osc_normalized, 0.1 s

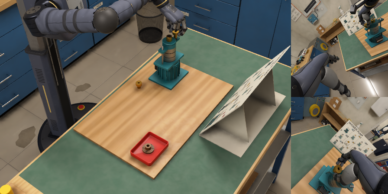R 580 18 240, -1 -1 -100, 98 -18 -1, 28, tips 16 24 125, 24 67 126, 6 68 125, -10 43 56, -22 42 51. L 392 328 331, 0 0 -100, -99 17 0, 96, tips 15 12 123, 21 -106 124, 4 -106 125, -13 -107 122, -28 -104 102. Base. Camera 908 -1399 1261, -23 68 -70, 96 29 -3

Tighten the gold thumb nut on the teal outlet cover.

[0.000, 0.000, 0.000, -0.002, -0.001, 0.331, 0.40, -0.006, -0.003, 0.000, 0.000, 0.000, 0.000, 0.000, 0.000, 0.000, 0.003, -0.006, 0.023, 0.001, -0.008, 0.017, 0.000, 0.000, 0.000, 0.000, 0.000, 0.000, -1.00, 0.000, 0.000, 0.000, 0.000, 0.000, 0.000, 0.000, 0.000, 0.000, 0.000, 0.000, 0.000, 0.000, 0.000, 0.000, 0.000, 0.000, 0.000]
